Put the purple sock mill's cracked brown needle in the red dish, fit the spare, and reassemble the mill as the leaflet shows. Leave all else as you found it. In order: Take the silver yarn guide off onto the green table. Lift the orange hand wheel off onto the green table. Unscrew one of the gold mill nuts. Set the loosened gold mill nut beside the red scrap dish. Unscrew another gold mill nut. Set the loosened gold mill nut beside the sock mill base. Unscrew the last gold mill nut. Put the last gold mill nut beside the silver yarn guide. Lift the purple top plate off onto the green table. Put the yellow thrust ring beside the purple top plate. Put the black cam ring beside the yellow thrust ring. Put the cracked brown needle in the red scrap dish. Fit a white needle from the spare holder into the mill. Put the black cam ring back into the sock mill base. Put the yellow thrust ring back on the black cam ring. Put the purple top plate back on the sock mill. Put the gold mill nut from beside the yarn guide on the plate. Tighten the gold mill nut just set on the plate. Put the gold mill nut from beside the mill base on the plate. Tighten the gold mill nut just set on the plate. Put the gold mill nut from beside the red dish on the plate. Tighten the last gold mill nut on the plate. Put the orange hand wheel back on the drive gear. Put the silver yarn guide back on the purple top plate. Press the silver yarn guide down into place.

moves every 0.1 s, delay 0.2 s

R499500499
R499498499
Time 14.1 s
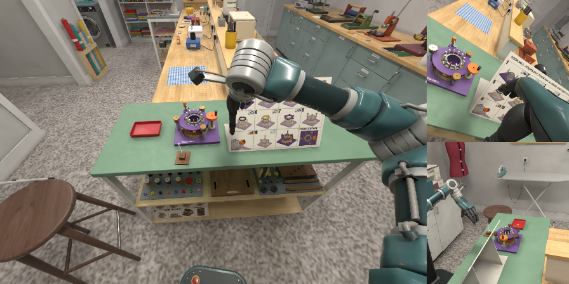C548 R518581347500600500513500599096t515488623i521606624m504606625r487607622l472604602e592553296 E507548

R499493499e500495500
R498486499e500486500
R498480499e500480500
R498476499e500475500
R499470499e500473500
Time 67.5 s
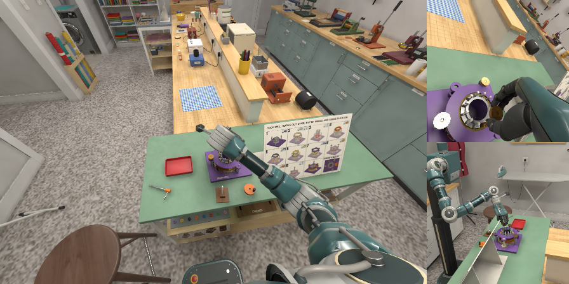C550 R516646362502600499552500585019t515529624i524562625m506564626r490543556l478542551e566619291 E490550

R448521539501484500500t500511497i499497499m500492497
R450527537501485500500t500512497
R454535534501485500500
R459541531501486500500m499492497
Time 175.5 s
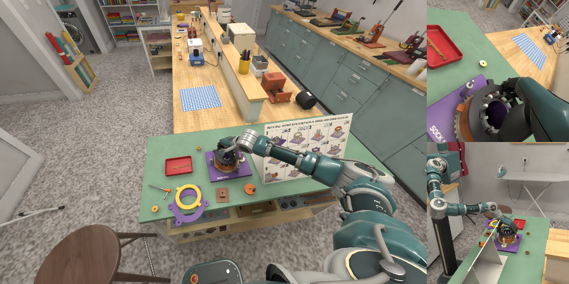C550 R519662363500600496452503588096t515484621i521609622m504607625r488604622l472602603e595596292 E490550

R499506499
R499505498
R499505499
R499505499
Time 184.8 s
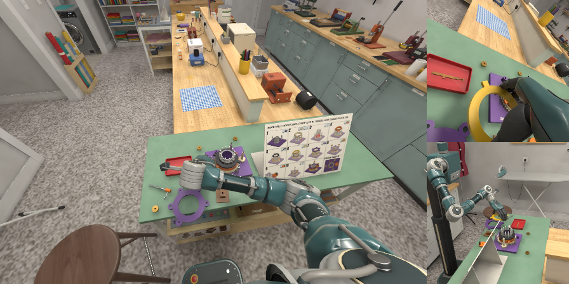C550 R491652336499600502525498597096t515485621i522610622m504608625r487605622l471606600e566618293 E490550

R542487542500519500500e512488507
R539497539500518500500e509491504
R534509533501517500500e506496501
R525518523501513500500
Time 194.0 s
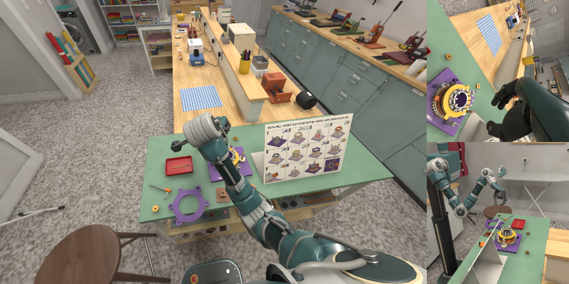C550 R511614345553584510478503598025t515526624i524566625m506567625r490540566l479539560e537630281 E490550

R480503457502468462500t501512496i499493498m500494498r500501498l500500498e518510480
R482508457504467462500t500503499i500498499m500498499r500500499l499500500e525511478
R483513457505467463500t500499500i500502500m500500501l500500501e533509479
R485517458506467463500r500500501l500500501e539507478
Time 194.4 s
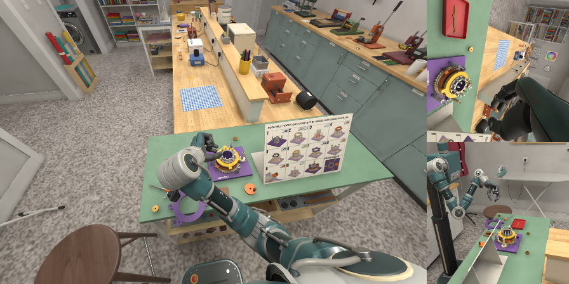C550 R505612330577549541443523579012t516534623i523560624m506562624r490540566l479539559e537634273 E490550

R486521459506467464500t500497501m500502501e541507463
R487525459505466464500t500499501e544505456
R487528459505466464500e549498469
R489533461505466464500e552490490
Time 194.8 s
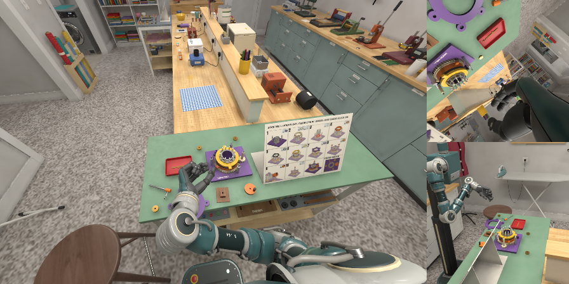C550 R498617315563507578431550552018t515530624i524564625m506564625r490540566l478539560e551638262 E490550

R490538464504466464500e549485502
R490544466503467463500e542483506
R490552468503469463500e533484508
R491559471503471463500e524487509
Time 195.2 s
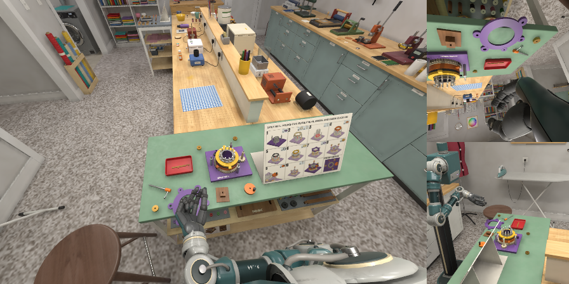C550 R492630300516481597446580525019t515530624i524564625m506564625r490540566l478539560e571635255 E490550

R493566476503475467500e515492508
R495570482502480473500e505497506
R497570489501487481500e497501502
R498566494e490505498
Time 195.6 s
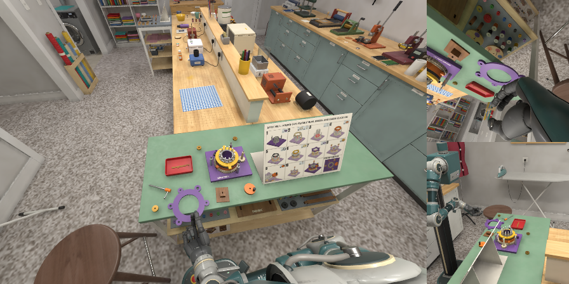C550 R487654289469480593483597515019t515530624i524564625m506564625r490540566l478539560e580630257 E490550

R498556497e487506496
R499544498e488506497
R499528500
R500514500
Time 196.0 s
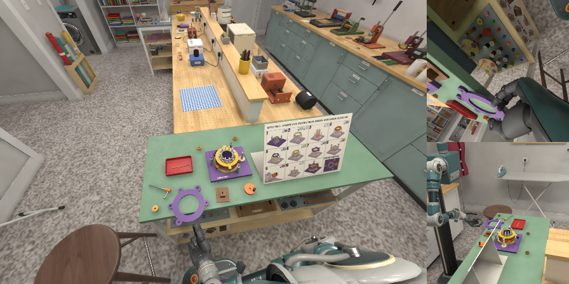C550 R486679287459483590493599515019t515530624i524564625m506564625r490540566l478539560e577632257 E490550

hold
hold
hold
R496498508
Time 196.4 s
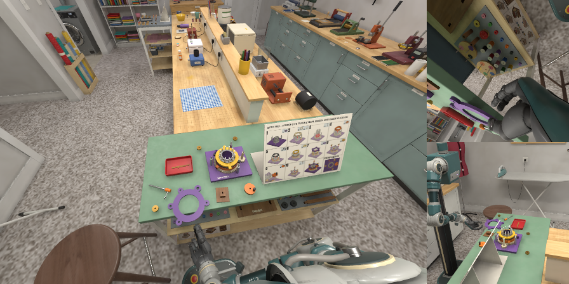C550 R486685287459484590493599514019t515530624i524564625m506564625r490540566l478539560e575633256 E490550

R493498516
R492498520
R493499516
R495499510
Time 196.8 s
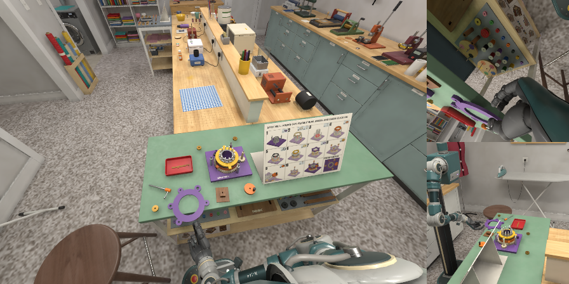C550 R485684291459484590493599514019t515530624i524564625m506564625r490540566l478539560e574633258 E490550

hold
hold
hold
hold
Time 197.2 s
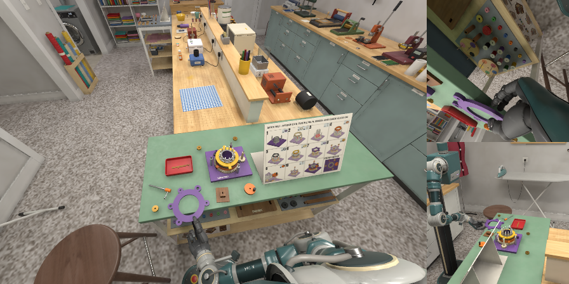C550 R483684295459484590493599514019t515530624i524564625m506564625r490540566l478539560e573633260 E490550

hold
R499501499
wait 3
Rt500505500i500496501m500495500
hold
Rt500505500i500495500m500495500
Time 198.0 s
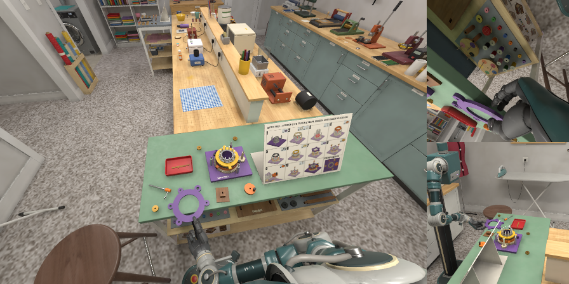C550 R483684295459484590493599514019t515530624i524564625m506564625r490540566l478539560e573633260 E490550

Rt500505500i500493500m500494500
Rt500505500i500493500m500495500
Rt500505500i500494500m500494500
Rt500502499i500497499m500498499
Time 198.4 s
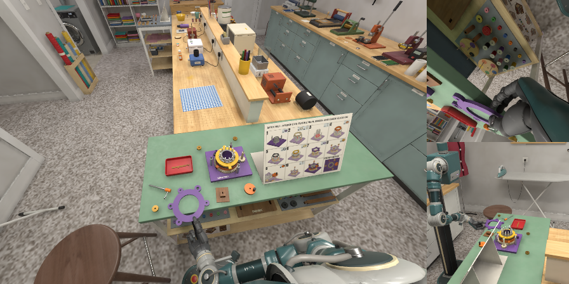C550 R483684295459484590493599514007t515536625i524558626m506558626r490540566l478539560e573633260 E490550

Rt502522491i497489495m499490494r500500498l501500499
Rt505540477i495479489m498481487r500500497l501500497
Rt509550464i493473484m497475483
R500495499t509548465i494474485r500500497l501500497
R500485499t509548465i494474485r500500497l501500497
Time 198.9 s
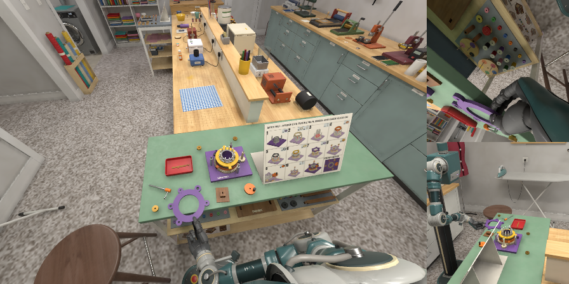C550 R483684295459484590493599514000t515539624i523554625m506554625r490540565l479539558e573633260 E490550

R499477499
R499474499r500500497l500500498
R499479499l500500498
R499489500
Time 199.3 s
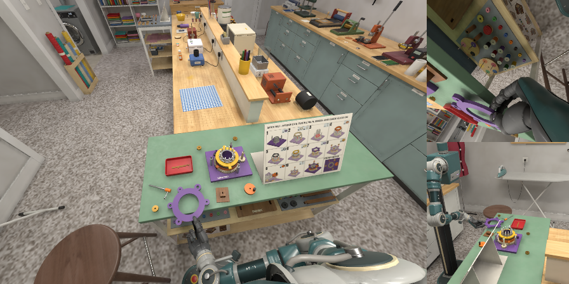C550 R483678294459485590493599513000t515540624i524553625m507554625r490540561l479539555e576631260 E490550

Rr500501498l500501498
hold
R499499499501500500500
R500497500r500501499l500501499
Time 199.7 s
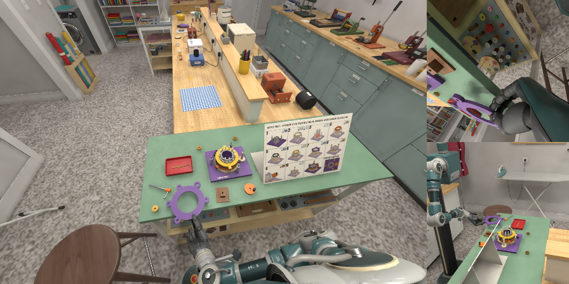C550 R483674294459485590494599514000t515540624i524553625m507554625r490540558l479540552e576631260 E490550

R502487504501500500500
R506475512
R513466525r499501499l500501500e520484519
R519464537
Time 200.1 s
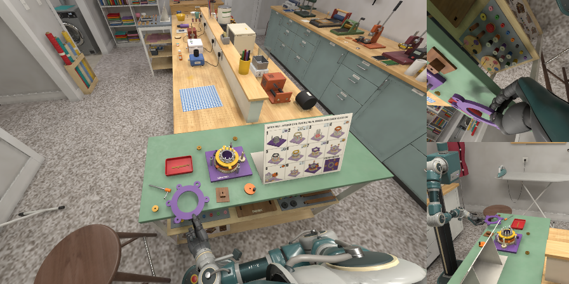C550 R484671296459485590494599514000t515540624i524553625m507554625r490541557l478541551e579630262 E490550

R523466545
R524470547501502500500
R524475548501509501500
R522478549502517501500
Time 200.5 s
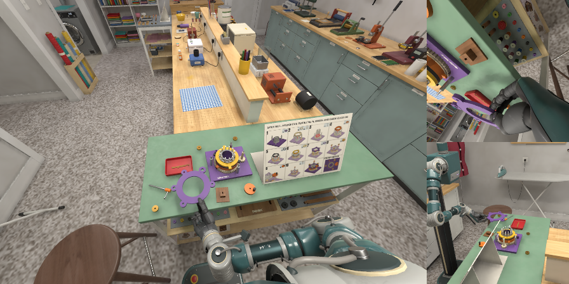C550 R491659308459485590494599514000t515540624i524553625m507554625r490542556l478542551e586622269 E490550

R521483549501527502500
R519487548501535502500e468515512
R517493543500539502500
R513499538500540502500
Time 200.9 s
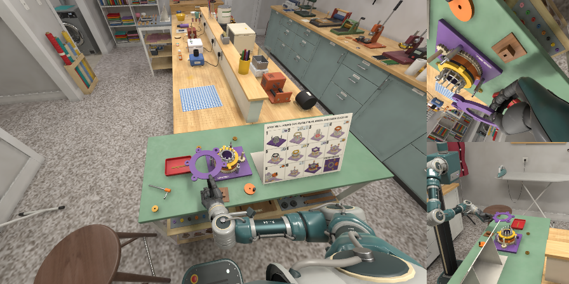C550 R501650329479484597496599516000t515540624i524553625m507554625r490542556l478542551e587619274 E490550

R510509530500538502500
R506517522500534502500
R503523511500522501500
R501523503500510500500
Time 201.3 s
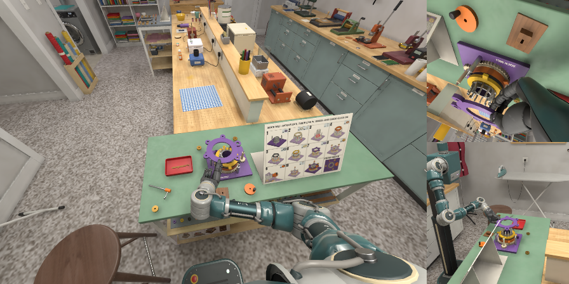C550 R511650346537485592502599516000t515540624i524553625m507554625r490542556l478542551e564628279 E490550

R500515498500503500500
hold
hold
R499500499
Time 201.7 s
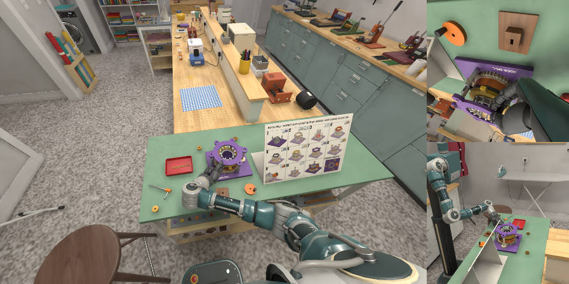C550 R512658347550485585504599515000t515540624i524553625m507554625r490542556l478542551e559630278 E490550

hold
R500501499501499499500
R501502499
R501502500501499499500
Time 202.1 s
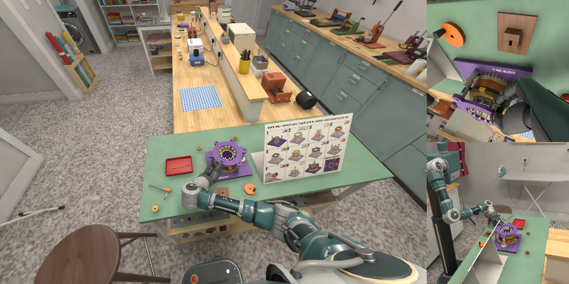C550 R512658347550486585504599515000t515540624i524553625m507554625r490542556l478542551e559630278 E490550

hold
R500499499
hold
hold
hold
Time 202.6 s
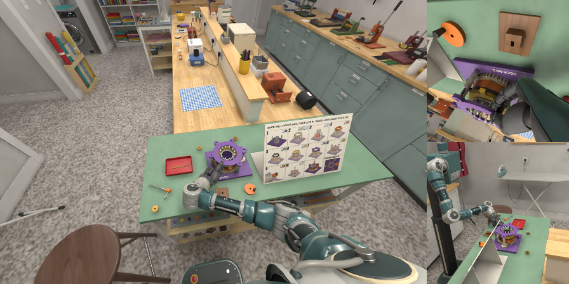C550 R512659347549485586504599515000t515540624i524553625m507554625r490542556l478542551e559630278 E490550

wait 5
R499500499
R499501499
R499503499
R499505498
R499506498
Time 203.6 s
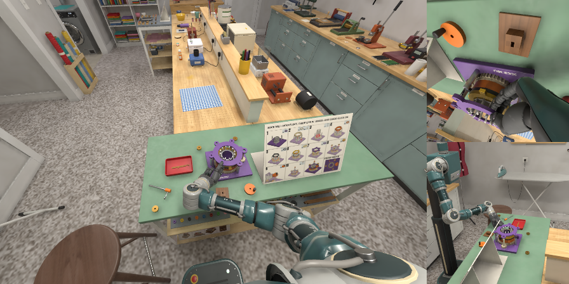C550 R512659347549485586504599515000t515540624i524553625m507554625r490542556l478542551e559630278 E490550

R499506499
R499505499
R499505499
R499505499
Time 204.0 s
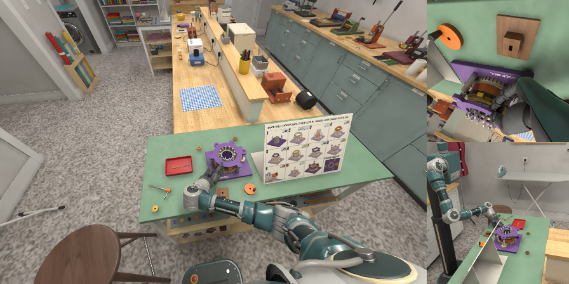C550 R512662347549485586504599515000t515540624i524553625m507554625r490542556l478542551e559630277 E490550

R499505499
R499505499
R499504498
R499502499
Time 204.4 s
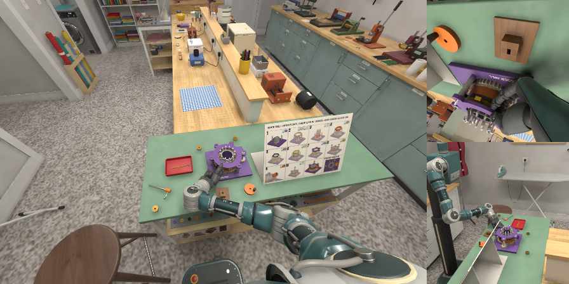C550 R512664347549485586504599515000t515540624i524553625m507554625r490542556l478542551e558631277 E490550

hold
R499499499
hold
hold
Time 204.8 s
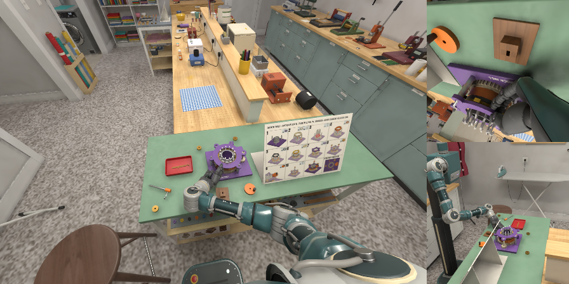C550 R512665348549484586504599516000t515539624i524553625m507554625r490542556l478542551e558631277 E490550

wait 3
R499499498t505533483i496483492m498485492
Rt501506498i499497499m500497499
R499499498t500499500i501501500m499500500
R498499497t500499500m499501500
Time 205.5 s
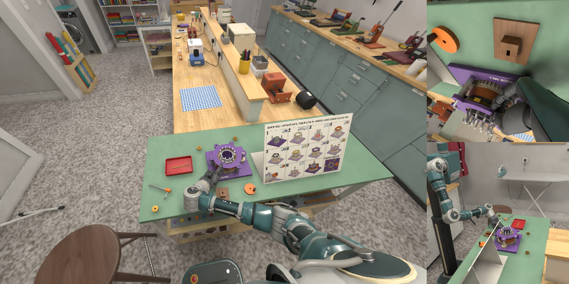C550 R512665348549485586504599515000t515539624i522554625m507554625r490542556l478542551e558631277 E490550

R495499491t500499500i501502500m499502500
R492499486t500499499i501502499m500502499
R491492484t500494499i501507499m500506499r500499502l500499502
R493484487t500495500i501506500r501497503
